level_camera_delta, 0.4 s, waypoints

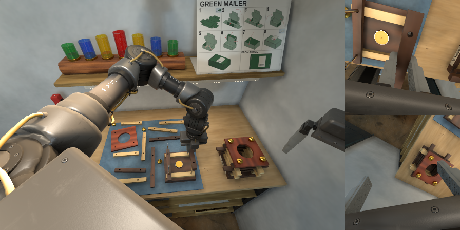R 319 295 137, 0 100 0, -73 0 68, 110. L 89 595 349, 0 100 0, 100 0 8, 19. Base. Head 32 46. Camera 763, 0 72 70, 100 0 0

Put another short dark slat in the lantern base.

R500500500 L500534500500500500492 B500500500
